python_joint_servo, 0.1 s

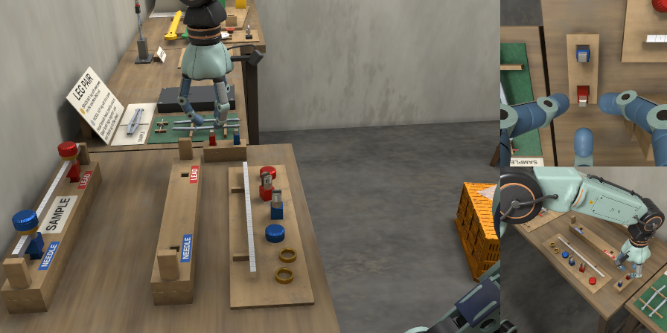R joints 36 41 70 6 61 -86, 480 -359 91, -1 -1 -100, 68 74 -1, 31, tips 0 -23 146, 21 12 146, -21 12 146. Torso joints 218. Camera 617 491 477, -21 -84 -50, -97 26 -3
arm.servo_j([0.625, 0.718, 1.217, 0.107, 1.069, -1.498])
arm.gripper.move(0.031)
arm.move_thumb(0.000, -0.023, 0.146)
arm.move_index(0.021, 0.012, 0.146)
arm.move_middle(-0.021, 0.012, 0.146)
torso.move(0.218)

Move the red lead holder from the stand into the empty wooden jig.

arm.servo_j([0.622, 0.738, 1.230, 0.110, 1.035, -1.500])
arm.gripper.move(0.025)
arm.move_thumb(0.000, -0.021, 0.146)
arm.move_index(0.019, 0.010, 0.146)
arm.move_middle(-0.019, 0.010, 0.146)
